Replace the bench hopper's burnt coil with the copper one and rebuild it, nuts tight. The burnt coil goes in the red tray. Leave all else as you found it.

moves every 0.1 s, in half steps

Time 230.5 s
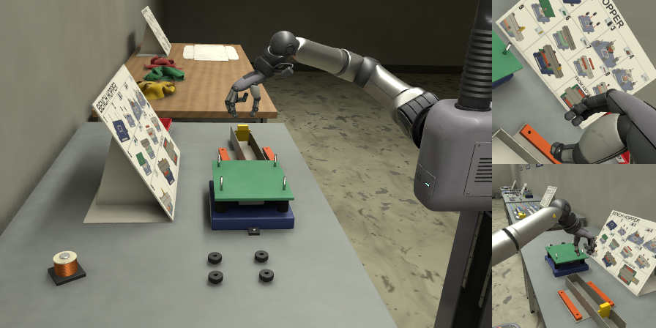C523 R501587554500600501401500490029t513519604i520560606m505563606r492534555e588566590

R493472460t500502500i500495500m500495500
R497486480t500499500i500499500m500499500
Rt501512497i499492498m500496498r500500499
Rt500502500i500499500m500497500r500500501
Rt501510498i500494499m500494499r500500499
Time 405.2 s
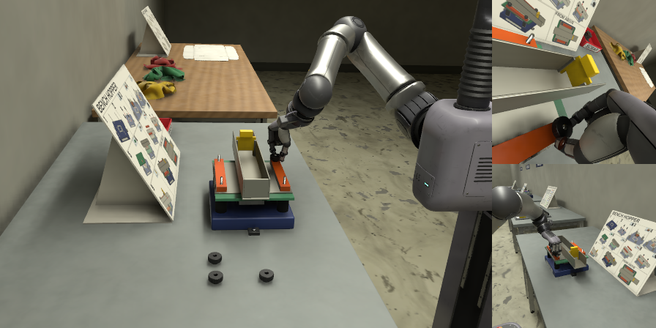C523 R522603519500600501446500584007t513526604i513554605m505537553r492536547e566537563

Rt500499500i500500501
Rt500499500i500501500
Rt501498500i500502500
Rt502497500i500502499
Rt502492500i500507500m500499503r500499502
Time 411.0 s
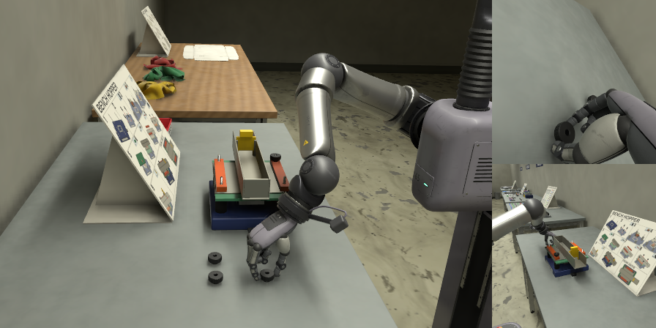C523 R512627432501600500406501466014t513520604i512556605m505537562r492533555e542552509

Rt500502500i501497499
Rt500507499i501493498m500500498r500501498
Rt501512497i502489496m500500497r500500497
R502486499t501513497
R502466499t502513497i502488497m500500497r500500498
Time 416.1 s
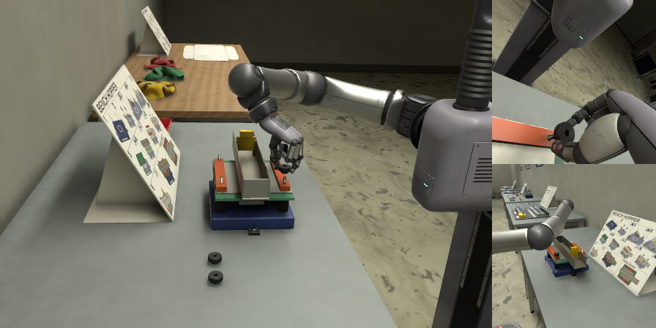C523 R523597486500600500589500455012t513521604i513554605m506538552r491536547e542569552

R504508494
R503508497
R502508499
R502510499
R501512497
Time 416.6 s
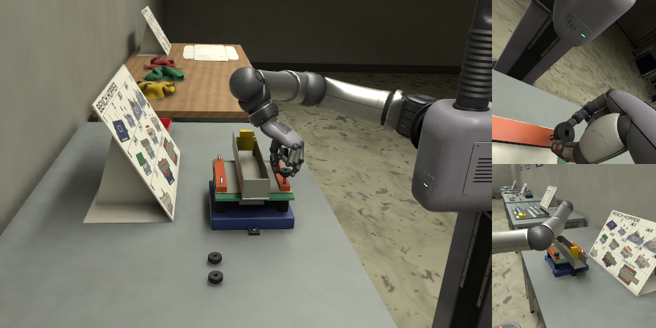C523 R524599486500600501589501455012t513521604i513554605m506538552r491536547e542570552

R501512497
R501512497
R502510499
R502510499
R502508499
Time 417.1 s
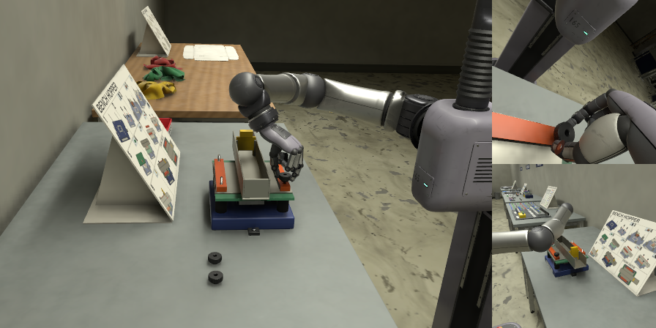C523 R524602486500600501589501455012t513521604i513554605m506538552r491536547e542571552

hold
hold
Rt502514496i502490497
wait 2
R500502500500516500500t502519494i503483494m500500501
R501502502498536501500t502525491i503478491
R501502504498576501500t503526490i504476490e533502561
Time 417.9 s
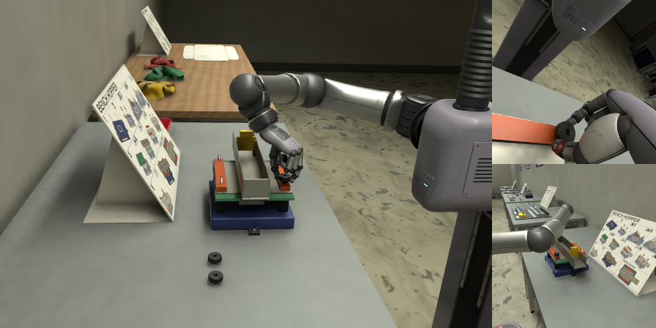C523 R523602486500600501587501451011t513522604i514554605m506538553r491536547e543571554

R501500504500614500500
R501500502500640500500t504525491e564496592
R500500500499650498500t504522492i504478491
R502500499497650499500t504519494i503480493
R502500499498648501500t505516496i503483495e562476560
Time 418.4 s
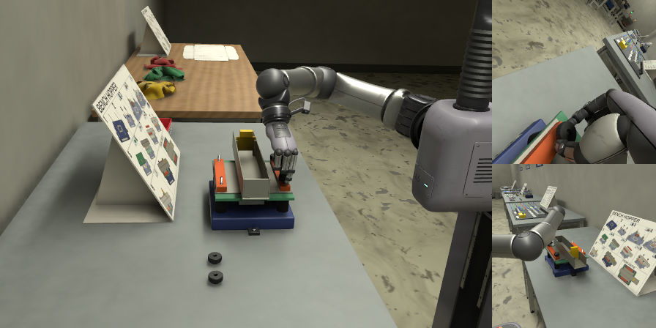C523 R523602486500600502521502402011t511523604i513555605m506538553r491536547e555569571

R502500499496644501500t504514496i502484495
R502500499496642501500t504512497i502486496
R504500499498642501500t503509498i502488497e502462493
R503500497498644501500t503508498
R501500497499648503500t502508498i502488497e453452435
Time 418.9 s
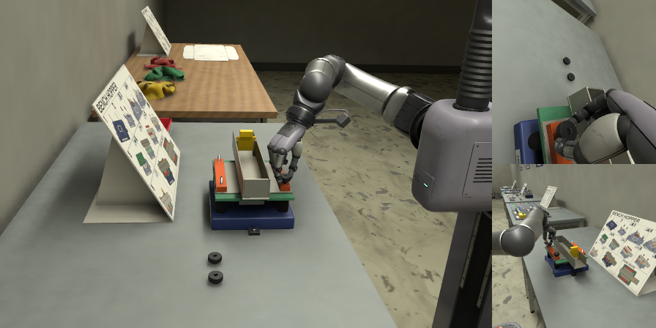C523 R523602486502600501427502432011t513524604i512556606m506538553r491536547e559562573

R501500497499652503500i502487497
R501500497501654504500t502510498i502485496
R501500497501654502500t502512497i502483495e449430372
R501500497503654503500t503512497i502484495e475406361
R501502497504654501500i502486496e506384353
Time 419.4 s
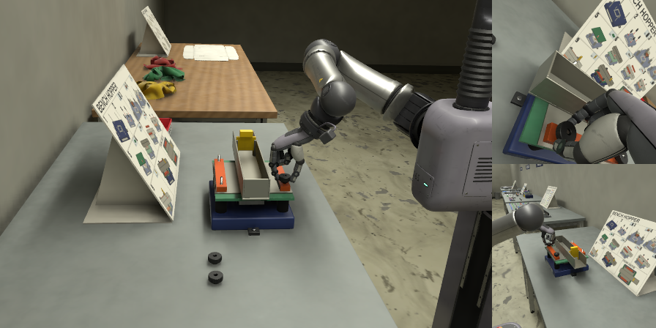C523 R523602486502600498410502543011t512523604i512555606m506538553r491536547e549548551

R504500499504654501500t503511497i502487496e534378348
R504500499504656501500e551390348
R502498499503626503500e546424379
R501498497501578504500t502514496i503484495
Rt501517495i503481494
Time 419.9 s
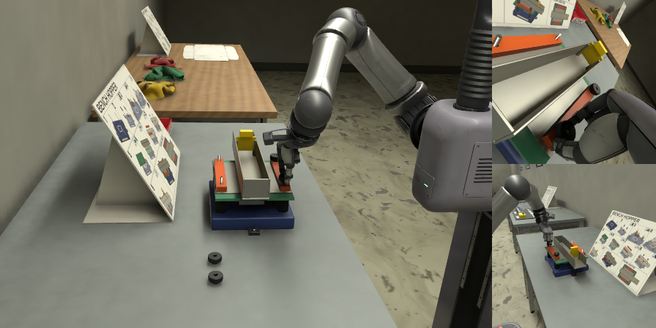C523 R523602486500600500483500599011t514523604i513555605m506538553r491536547e556529525

Rt502518494i504480493
Ri503480493
Ri502481493
R499500498500498500500t501512497i500486496
R499500498500488500500t500503499i501496499
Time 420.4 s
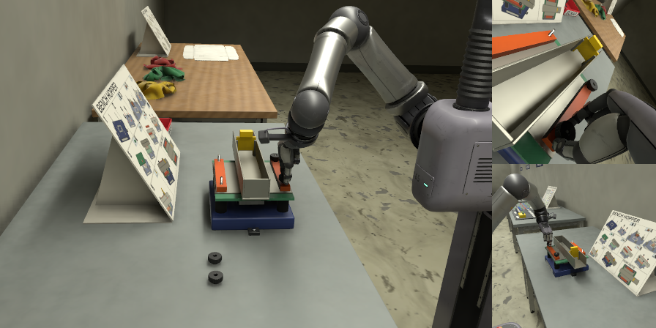C523 R523602486500600500487500599011t514523604i512555605m506538553r491536547e557528524

R502498499500470500500t500499500i502501500
R502494499500428500500t500498500i502502500
R504488499500388500500t500497500i502503500e527482569
R508482499500360500500t500496500i501503500e533488601
R511478501498350501500i500503500e534504628
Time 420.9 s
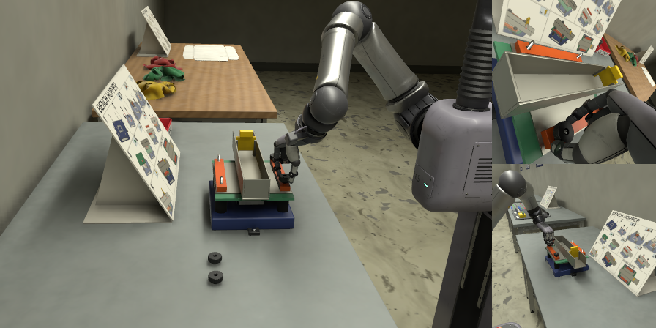C523 R524601486501600500437501578017t514519604i515559606m506538553r491536547e560525533

R508484499498346501500t500498500i500503500m500500501r500500501e532524641
R504490499500346500500e528550649
R504496499501346502500t499500500i499501500m500499504r500499504e526574647
R502498499501348502500m500499506r500499504
R502500499499356503500m500499506r500499505
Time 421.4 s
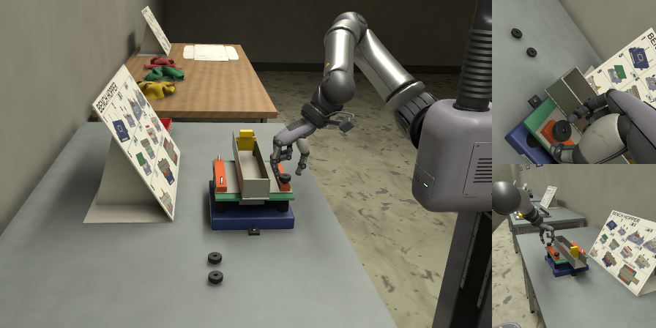C523 R525599486502600500403502478019t513517604i514562606m506537557r491535550e566536562

R499498498499366503500t499500500i499500499m500500504r501499504
R497498499498372501500m500500503r501499504e496582556
R497498499498376501500i499500500e480580534
R497500499498374501500
R498500501498368501500
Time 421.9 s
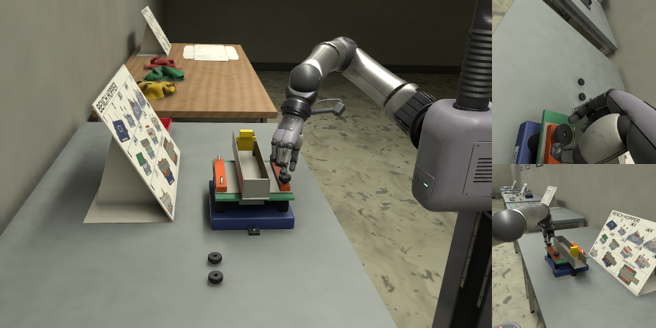C523 R525599486501600501460501408019t512517604i513562605m506537562r492534555e565552574

R499500498498358501500e438548466
R499506496498350501500
R496512495497346499500
R494516496497344499500
R496516495497352499500e426522398
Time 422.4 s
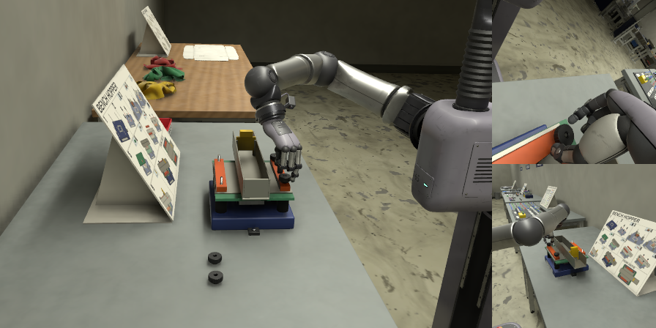C523 R524601486500600501561501420019t512517604i513562606m506537562r492534555e550559562

R499510496497394499500
hold
R500502500501480502500
R502500499
hold
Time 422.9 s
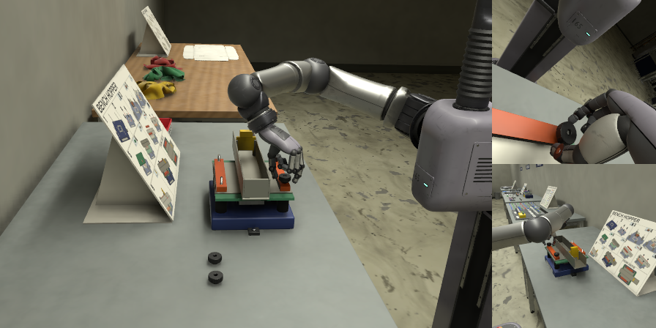C523 R523602486500600500590500456019t512517604i513562606m506537562r492534555e544562552

hold
R501498497500500500500
Rt500504500i500495500
R501498497500502500500i500494500
R501500497500506500500t500504500i500494500
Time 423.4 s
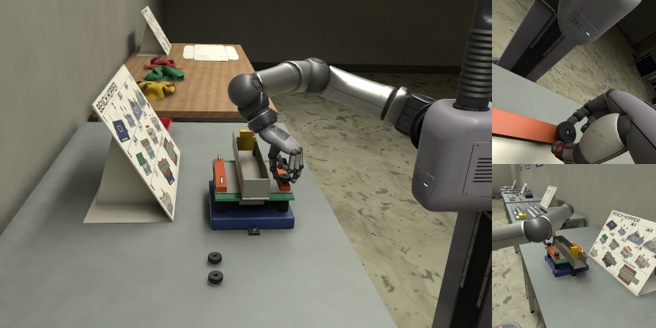C523 R523602486500600500590500456014t513520604i513558606m506537562r492534555e544561552

R502500499500514500500t500503501i500496500
R502498499500526500500t500503500i500499499
R503498501500564500500t502516495i503482494m500500499r500500499
R502500499501606502500t504531487i506468485m500500497r500500498
R502498499500638500500t505534483i507465481e566490592
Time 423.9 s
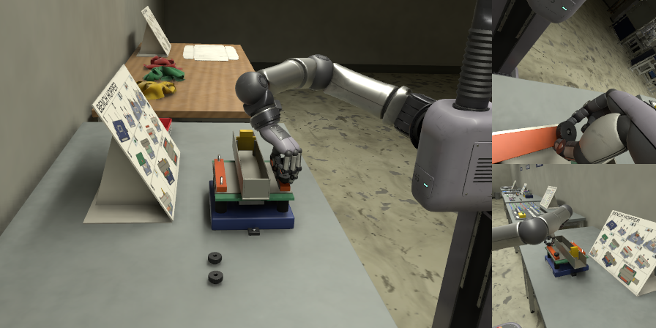C523 R523602486499600501564501423010t512524604i513555605m506537560r492534554e548560559

R502498499500650500500t505532485i506467483m500500497r500500497
R502498499497648499500t505530486i506468484m500500497
R502498499498642501500t505526489i505471487r500500498e571466554
R503498497498632501500t504522492i504475490m500500497r500500498e564438529
R503498497498624501500t504517495i503479493r500500498
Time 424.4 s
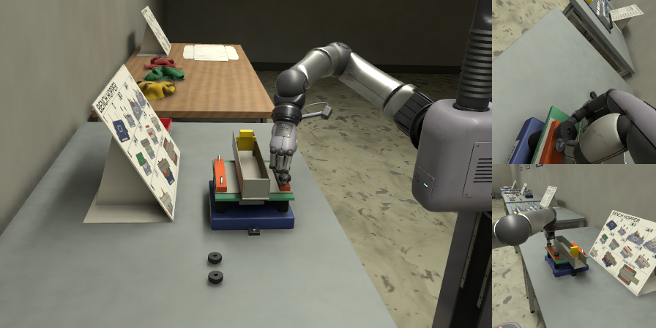C523 R523602486501600501467502405009t511524604i514555605m506537556r492534550e562554573

R503498497498618501500t503512496i501484495m500500498r500500498
R501498497498618501500t504510497i501486496m500500498r500500498
R501498497499618503500t503508498i501489497m500500498r500501498e522398434
R502498499501626502500m500501498
R502498499501636502500t503513497i502485496
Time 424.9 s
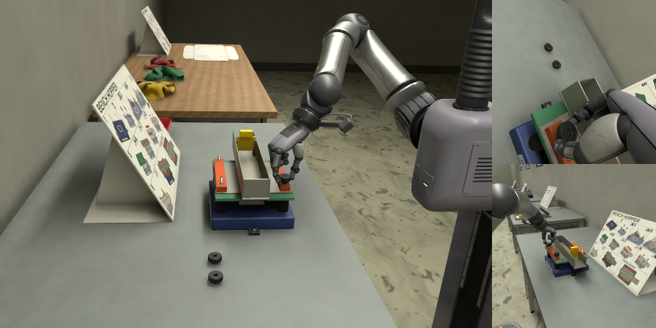C523 R523602486502600500411501455011t512523604i512556605m506537553r492534548e569535564

R500498500501648502500t503515496i503482495r499501499
R500498500503654503500i503481494e486434349
R499498498503656503500t503514496i503483494r500501499
R501498497503656501500t502512497i502486496
R501498497503654501500t502510497i502489497r500501500e474496372
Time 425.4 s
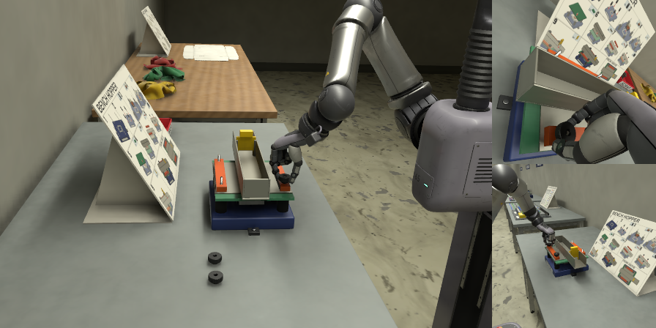C523 R523602486501600499426501567011t513522604i513555605m506538553r492536547e566521535

R504498499503654501500
R503498497503632501500t501510497e469520420
R503498497502586499500t501512497
Rt502515496i502485495
Rt502515496i502484495
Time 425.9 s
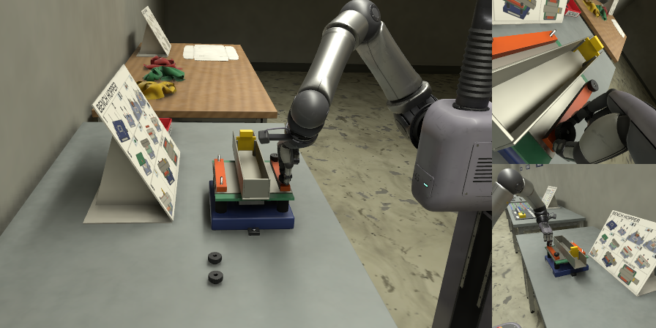C523 R523602486500600499487501599011t513523604i513555606m506538553r491536547e561524519

hold
hold
R501498497500490500500t501508498i501491498
R501498497500472500500t500501500i500499500
R504494499500432500500t500498500i500501500e518486536
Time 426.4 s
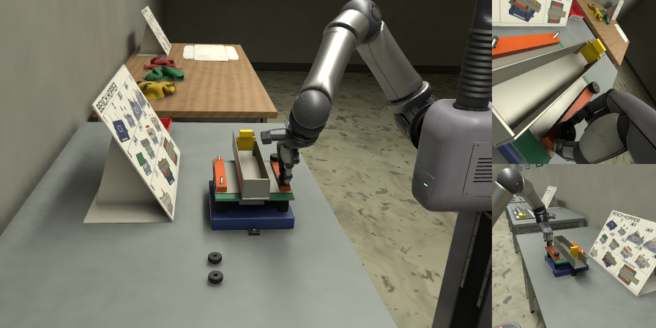C523 R523602486500600500479500598012t513522604i512556606m506538553r491536547e562524520

R506488500500390500500t500497500i501502500
R508482499500362500500t500496500i501503500e536482602
R508478499498350501500t500495500i501505500m500499502r500499502e536494627
R508484499498346501500t500497500i500504499m500499505r500498505e528518647
R506492498499346503500m500498506r500498505e522542655
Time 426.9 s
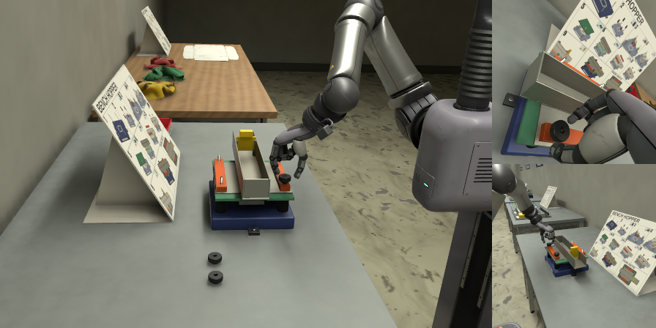C523 R524599486501600499411501545020t513517604i513562606m506537555r491535549e568521540

R504498499501344502500i499500499m499499506r500499505e516566655
R502498499501348502500m499500505r500499504
R502498499501356502500
R500498500499368503500e498594595
R499498498499376503500m500500501r500500501e485596570
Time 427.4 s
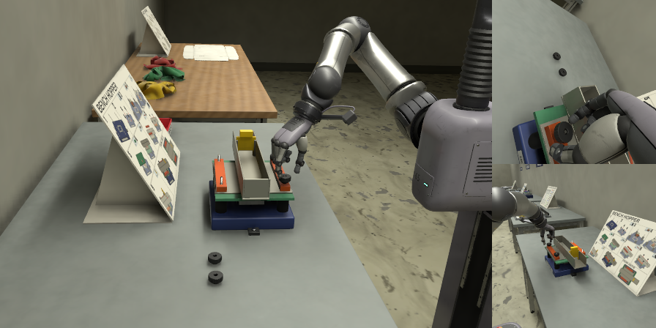C523 R525599486501600500423501436020t513517604i512562605m505536561r491534555e570537568

R497498499498380501500
R497500499498380501500e461584523
R497500499498374501500
R499500498498364501500
R499504498498354501500
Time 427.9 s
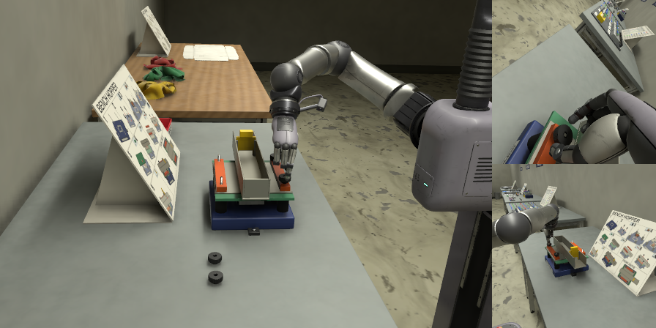C523 R524599487501600502502502400020t513517604i512562605m505536562r491534555e562553572

R497510497498346501500e417538428
R496514495498344501500e415532410
R494516496497346499500e422526397
R496512495497380499500e441516412
R499506496497428499500
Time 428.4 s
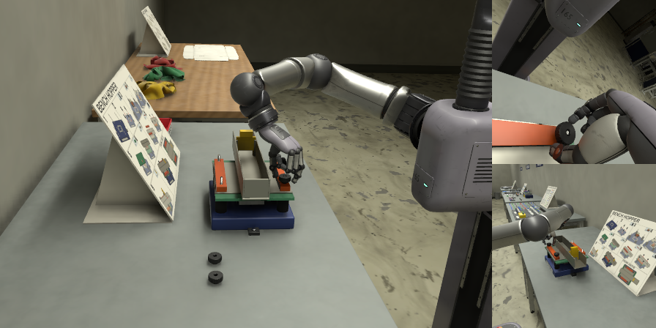C523 R523602486500600500587500450020t513517604i512562605m505536562r491534555e546559555

R501502497500470500500
hold
hold
hold
R501498497501504502500t499505500i500496500
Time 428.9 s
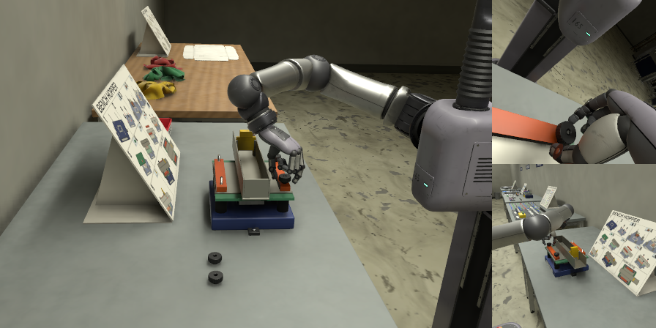C523 R523602486500600500590500457019t513517604i512562605m505536562r491534555e544560552

R502498499501508502500
R502498499500514500500
R502498499500526500500t500504500i500496500
R502500499500564500500
R502500499501606502500t500499500i500496500
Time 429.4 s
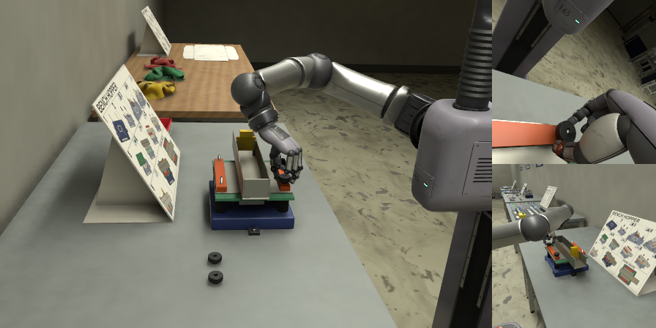C523 R523602486500600500582500443013t512521604i513558605m505536562r491534555e546559555

R504500501500636500500t501510498i501491498e568488591
R504498499500648500500t504529488i505472488m500500498r500500498
R501498497498648501500t507543474i508460474m500500497
R501496496498642501500t507540476r500500497e570462553
R501496496496634501500t507538478i508461476m500500497
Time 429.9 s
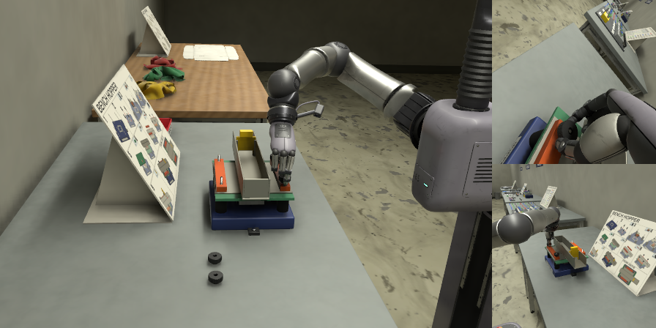C523 R523603486500600502485502401008t511526604i514556605m505536559r491534553e561554571

R501496496496624501500t506536480i506463479r500500498e553426501
R501496496496618501500t506532484i506467483m500500497r500500498
R501496496498616501500t505528487i504471487r500500498e534406455
R501496496498618501500t505522492i503477492m500500497r500500498
R499496498498626501500t504515495i502484495r500501498
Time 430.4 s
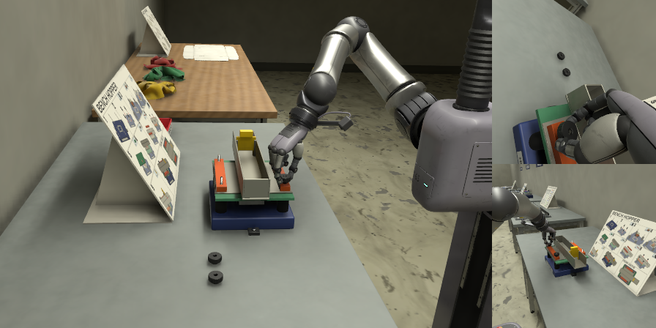C523 R524603486501600501415501447009t511525604i514556605m505536555r491534550e569537567

R499496498500638500500t504514496i501485496m500500498r500501498e496414387
R499496498501648502500t504512497i500486496m500501498r500501498
R499498498501654502500t502513496
R499498498501656504500i502485495r500501499e482458350
R499498498501656502500t501515495m500501500r500501499
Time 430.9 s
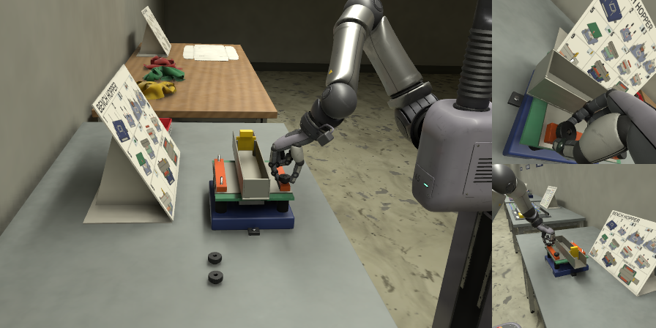C523 R523603486501600499413501549010t513523604i513556605m505537553r491535548e568522539

R502498499503654501500t502518494i503484494r500501499
R502496499503654501500t502522492i503480492
R504496499503632501500t504527489i504476490
R504496499501584502500t504530487i504474488
R504496499500538500500
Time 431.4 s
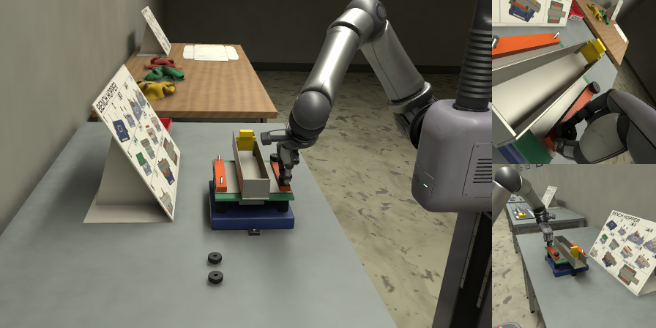C523 R523603486500600500485500599010t513524604i513555605m505538553r491536547e564522518

Rt503526490i504476490
Rt502518494i502483494m500500499
Rt501511497i499490497r500501499
Rt502511497
hold
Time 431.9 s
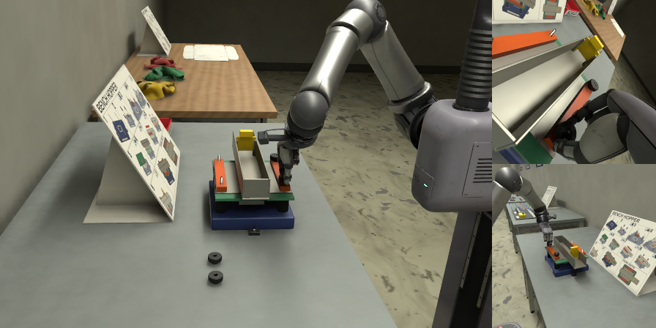C523 R523603486500600500487500599011t513523604i513556605m505538552r491537546e563523517

R504498499500496500500t501506499i501494499
R502498499500486500500t499501500i501499500r500499501e499498511
R504496499500458500500t499499500i501501500
R504492501500416500500t500498500i501502500e520482553
R506486500498378501500t500497500i501503500e532478584
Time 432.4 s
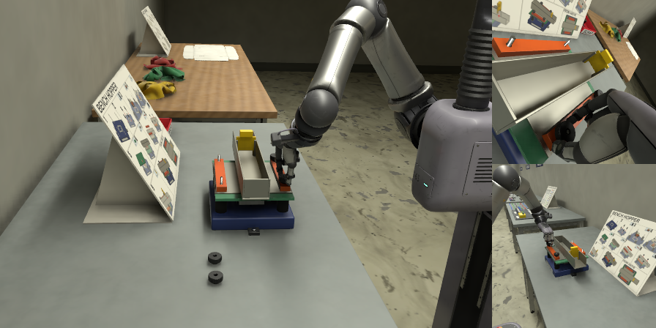C523 R523602486500600500459500591015t513521605i514558605m505538552r491536547e565521520

R509480501498356501500t500496500i501504500e538484614
R508480499500348500500t500495500i500503500m500500501e535500636
R508486499501346502500t500497500i499501500m500499505r500499504e526522649
R506494498501344502500m500500506e518548656
R504498499500344500500i499500500m500500505r500500505
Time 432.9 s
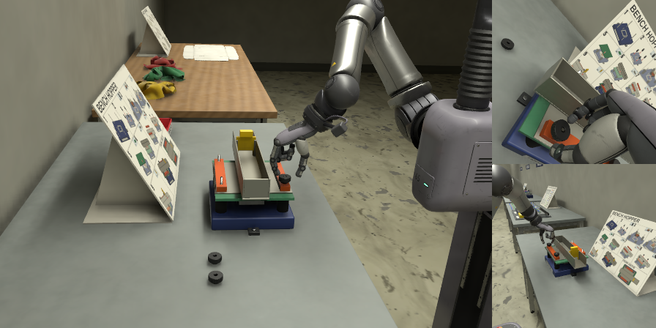C523 R525599486501600500400501504020t513517605i514561605m505537557r491535550e571522547

R501500497500350500500i499500500m500500505r500499505
R499498498499362503500m500499504e497596617
R499498498499372503500m500499504r500499503e484602592
R497498499499378503500m500500502
R498500501498380501500
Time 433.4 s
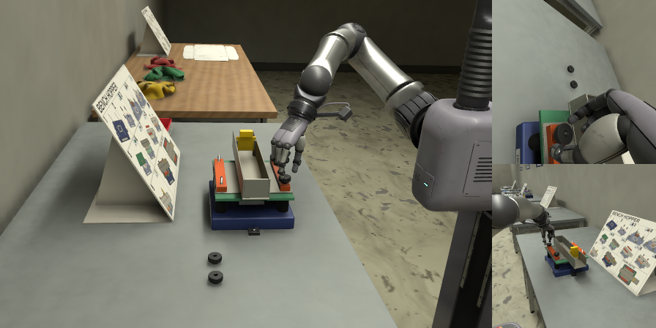C523 R525599486501600501434501425020t513517605i513561605m505536562r491534555e569541571

R497500499498378501500e458580518
R499500498498370501500
R499500498498360501500
R497506497498352501500
R496512495498346501500e418536424
